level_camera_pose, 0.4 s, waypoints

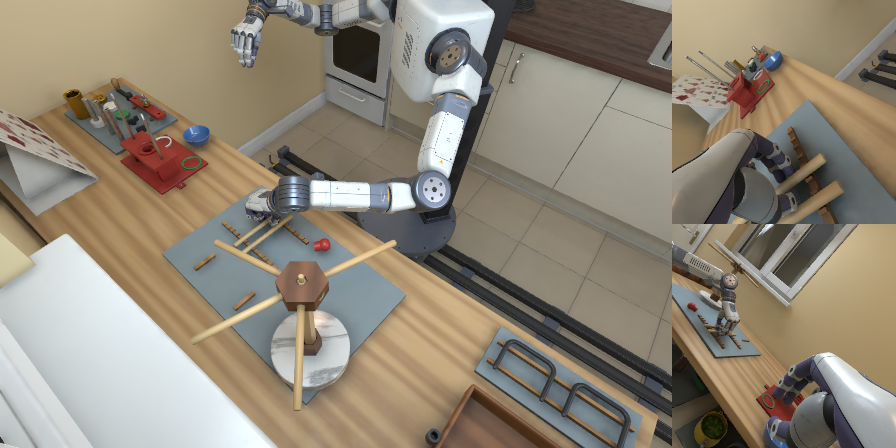R -275 642 1159, -17 87 -47, -20 -50 -84, 20, tips 15 29 124, 24 64 126, 6 64 125, -10 40 66, -21 39 60. L -185 817 661, -14 99 -2, 73 9 -68, 15, tips 15 -32 125, 24 -61 126, 7 -61 125, -10 -40 66, -21 -39 59. Base. Camera 850, 0 78 62, 100 0 0
R431660540483587453480450416020t500500500i500500500m500500500r500500500l500500500 L454704415486599498573509432015t500500500i500500500m500500500r500500500l500500500 B500500500

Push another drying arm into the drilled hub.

Rt500499500r500500499 L454704415486599498573509432000t500495500i500507500m500505500
